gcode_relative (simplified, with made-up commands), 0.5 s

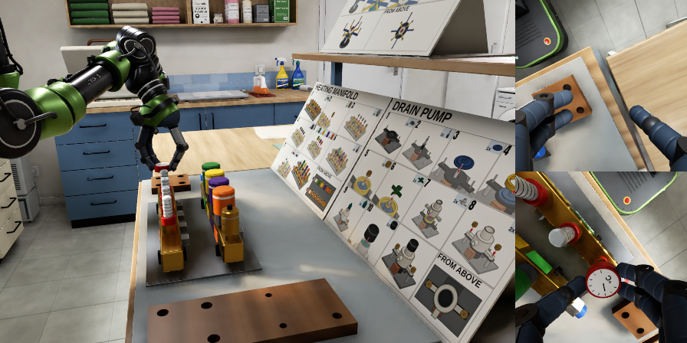R 412 157 126, -2 1 -100, -82 56 2, 29, tips 0 -23 145, 12 24 146, -12 23 147. L 410 431 163, 0 0 -100, 51 86 0, 60, tips 0 39 145, 12 -38 147, -12 -38 147. Base. Camera 404 -755 377, 23 93 -30, 97 -25 -2

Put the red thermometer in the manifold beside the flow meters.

T1 G91 G1 X1.8 Y-1.6 Z-20.6 A0.4 B0.0 C0.0 S14.6
T1 M100 (middle) 0.0 -1.1 -0.3
T2 G91 G1 X0.0 Y0.0 Z0.0 A0.0 B0.0 C0.0 S60.4
